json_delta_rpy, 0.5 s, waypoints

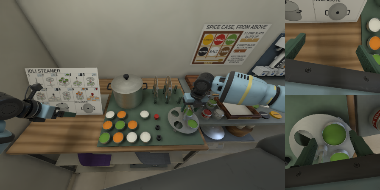R 468 -367 79, 1 1 -100, -19 -98 -1, 70. L 530 304 163, 46 -22 -86, -43 -90 0, 110. Base. Head -12 45. Camera 164 -17 573, 69 -15 -71, -21 -98 0

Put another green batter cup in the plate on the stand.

{"right": {"position": {"x": 2.5, "y": 95.4, "z": 22.2}, "rotation": {"roll": 0.2, "pitch": -4.4, "yaw": 13.2}}, "left": {"position": {"x": -0.1, "y": 0.1, "z": -0.1}}, "base": {"forward": -0.2, "left": 0.1, "turn_left": 0.0}}
